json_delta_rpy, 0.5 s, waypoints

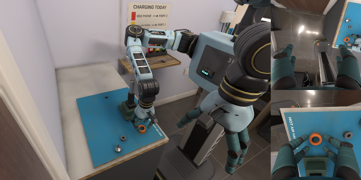R 420 -93 50, 0 0 -100, 99 -14 0, 38, tips 19 -27 131, 19 27 131, -19 26 131, -19 -27 131. L 457 176 303, 0 0 -100, 0 -100 0, 112, tips 19 66 131, 19 -66 131, -19 -66 131, -19 66 131. Base. Camera 729 237 586, -48 -64 -59, -83 55 7

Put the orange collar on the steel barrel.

{"right": {"position": {"x": -1.0, "y": -0.4, "z": -17.0}, "grip": 0.25, "thumb": {"thumb_x": 0.0, "thumb_y": 5.0, "thumb_z": 0.0}, "index": {"index_x": 0.0, "index_y": -5.0, "index_z": 0.0}, "middle": {"middle_x": 0.0, "middle_y": -5.0, "middle_z": 0.0}, "ring": {"ring_x": 0.0, "ring_y": 5.0, "ring_z": 0.0}}, "base": {"forward": -0.1, "left": -0.1, "turn_left": 0.0}}
